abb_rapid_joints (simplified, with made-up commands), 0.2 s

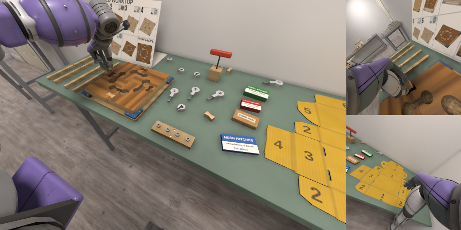R joints 118 117 -38 127 107 -93 26, 277 -417 284, 0 0 -100, 99 -17 0, 96, tips 15 -12 123, 21 106 124, 4 106 125, -13 107 122. L joints 144 68 -120 82 63 -89 101, 520 547 77, -1 0 -100, -6 -100 0, 9, tips 15 -35 124, 24 -59 125, 7 -58 125, -10 -42 56. Torso joints 353. Base. Head 28 49. Camera 177 37 379, 58 31 -76, 47 -88 0
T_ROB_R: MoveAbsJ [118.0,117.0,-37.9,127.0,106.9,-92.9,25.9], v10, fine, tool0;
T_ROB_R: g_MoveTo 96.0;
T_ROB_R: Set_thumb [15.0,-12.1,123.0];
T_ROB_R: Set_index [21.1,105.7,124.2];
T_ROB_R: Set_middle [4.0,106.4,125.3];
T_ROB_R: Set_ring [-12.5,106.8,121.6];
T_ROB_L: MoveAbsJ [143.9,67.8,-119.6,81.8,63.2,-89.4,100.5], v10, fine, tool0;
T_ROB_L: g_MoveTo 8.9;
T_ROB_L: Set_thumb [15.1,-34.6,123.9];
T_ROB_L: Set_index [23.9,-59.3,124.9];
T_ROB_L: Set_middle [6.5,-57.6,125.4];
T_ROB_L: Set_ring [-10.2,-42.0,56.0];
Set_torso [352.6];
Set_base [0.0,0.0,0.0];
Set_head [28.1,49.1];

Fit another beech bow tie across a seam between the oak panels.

T_ROB_R: Set_thumb [14.9,-12.0,123.1];
T_ROB_R: Set_index [21.1,105.6,124.3];
T_ROB_R: Set_middle [3.9,106.3,125.3];
T_ROB_R: Set_ring [-12.6,106.7,121.6];
T_ROB_L: MoveAbsJ [142.9,67.5,-119.7,81.7,62.6,-88.6,101.5], v40, fine, tool0;
T_ROB_L: g_MoveTo 0.0;
T_ROB_L: Set_thumb [15.9,-44.3,121.2];
T_ROB_L: Set_index [23.0,-54.4,123.3];
T_ROB_L: Set_middle [5.8,-52.4,122.8];
T_ROB_L: Set_ring [-10.2,-42.1,55.9];
Set_base [0.0,0.2,0.0];
